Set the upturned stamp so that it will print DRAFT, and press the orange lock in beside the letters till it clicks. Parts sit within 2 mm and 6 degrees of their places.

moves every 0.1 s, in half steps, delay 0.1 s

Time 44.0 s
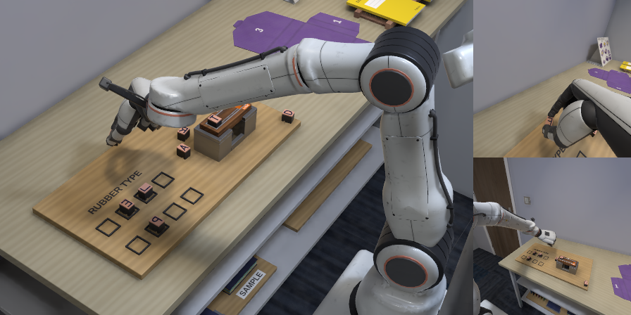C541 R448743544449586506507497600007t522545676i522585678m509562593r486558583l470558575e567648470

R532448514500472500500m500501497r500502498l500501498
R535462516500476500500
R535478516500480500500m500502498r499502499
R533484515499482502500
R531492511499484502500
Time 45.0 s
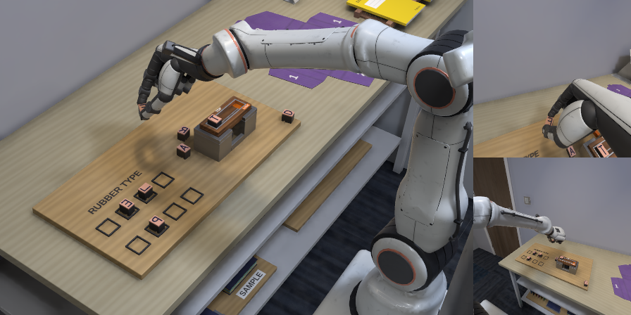C541 R463732550450586487471497596009t522545676i522585678m509564589r486560580l469559573e584645465

R524502511498488499500
R525502509498488499500
R527500510500486500500
R530502513500484500500
R533502515500482500500
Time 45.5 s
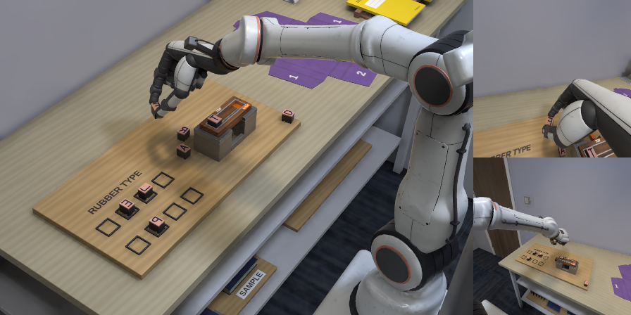C541 R470732553452586481460498591009t522545676i522585678m509564589r486560580l469559573e584645465

R538504515500480500500
R544504520500476500500
R554504524500472500500
R562506526500468500500
R569508529500466500500
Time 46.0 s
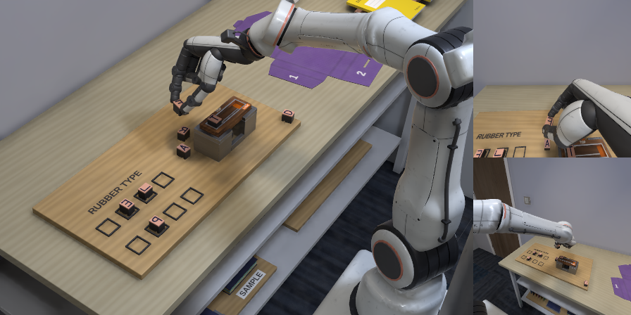C541 R482733558457586471441497580009t522545676i522585678m509564589r486560580l469559573e583645468

R574510533500464500500
R573516531498466499500
R563526528498470499500
R547530519498476499500
R525524509
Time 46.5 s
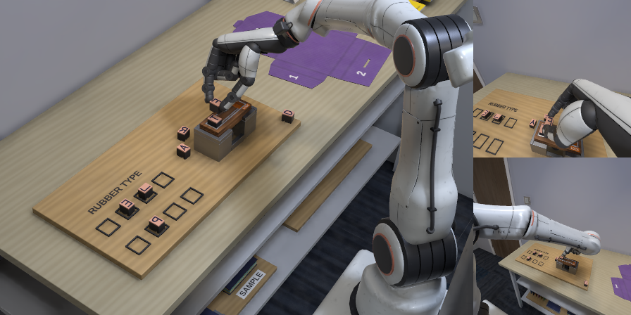C541 R501738565467586460420496559009t522545676i522585678m509564589r486560580l469559573e581648482

R509516501
R501506498
hold
R501500498501498498500
hold
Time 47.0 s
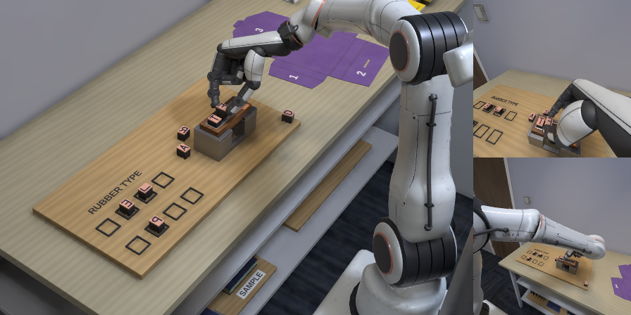C541 R503741566469586459418497556009t522545676i522585678m509564589r486560580l469559573e581649487

R499498497500500500500
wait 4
R500500500
R498502499503502499500
R497504498
R496506495504504501500
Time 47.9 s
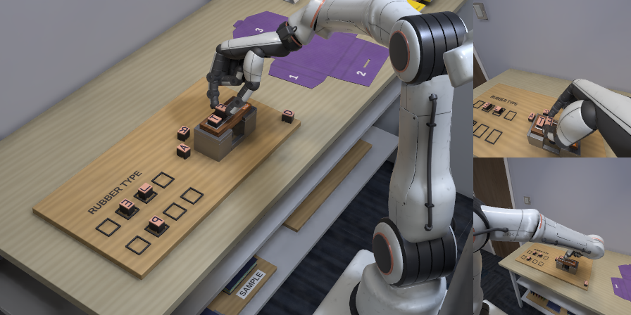C541 R502742566469586460418497557009t522545676i522585678m509564589r486560580l469559573e580649486

R496508495504504501500
R496508495
R498508496
R499510494
R499510494
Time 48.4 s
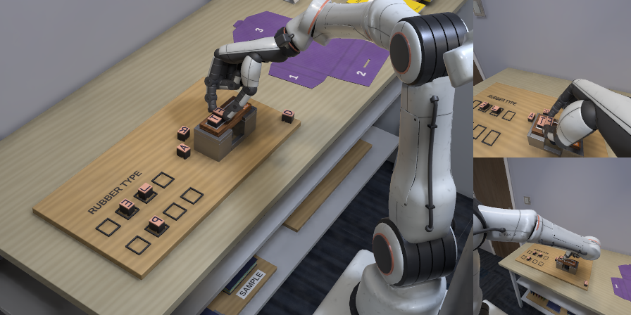C541 R501744565468587462419496558009t522545676i522585678m509564589r486560580l469559573e581649485

R498508496
R501504498
R501506498
hold
hold
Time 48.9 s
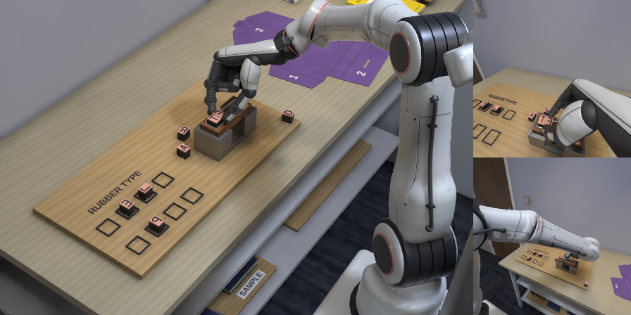C541 R501745565468587462419496558009t522545676i522585678m509564589r486560580l469559573e580649485

R499504497t500509498i501491497
R499502497t499500500i500499500
Rt500499500i500501500
Rt500498500i500501500
Rt500497500i500501499
Rt500496500i500502499
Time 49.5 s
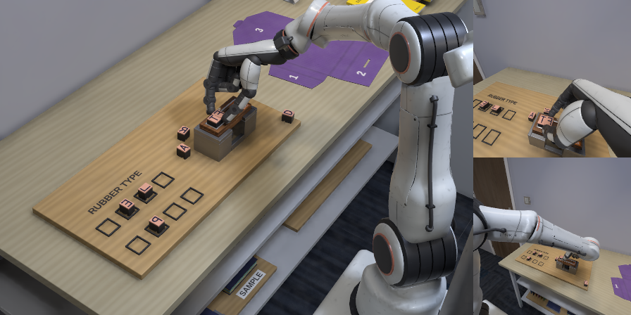C541 R501745565468587462419496558011t522544676i522587678m509564589r486560580l469559573e580649485

R501500498t499489500i499511499m500498506r500499502l501498503
Rt499482501i499517500m500499506r500497509l501496505
R501496498t498480500i499513500m500498511l501497508
R501488498501500498500t499493500m500500507r500499505l500499504
R498472496509502494500t500502500m499500508r500500503l501500502
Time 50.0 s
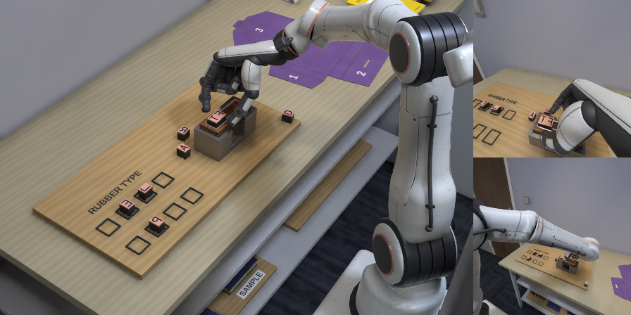C541 R501745565468587462419496558034t521527676i521603678m509562596r486557587l469556578e580649485

R491460492515502488500m500500503r500500503l501500502
R482452481521500483500m500500503l501499504
R473454475526500479500m500500503r500500503l500500502
R469458470529500478500t500501500r500500503l500500503
R466462468530500479500
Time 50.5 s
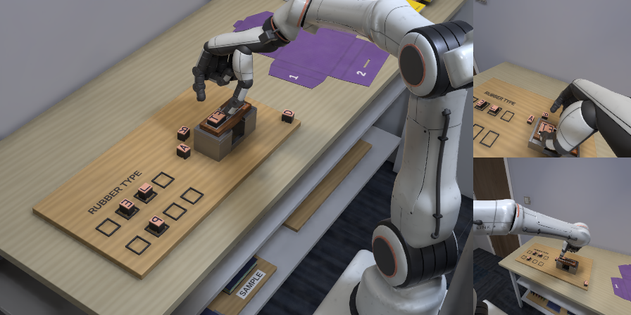C541 R497735562482596478419498559032t521529676i521604678m509562604r486557592l469555583e583645470

R466468468530502479500
R464474467529502478500
R463488466528502480500
R467504471527500482500
R473520475525500481500
